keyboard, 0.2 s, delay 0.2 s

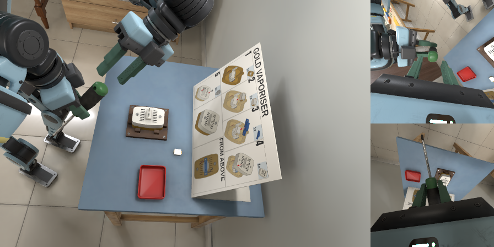R -145 502 289, 27 96 5, -43 7 90, 28. L -74 423 331, -63 69 -36, 64 72 25, 46. Camera 758, 16 87 47, 98 -18 0

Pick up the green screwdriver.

R> x28 L> a14 f15 s8
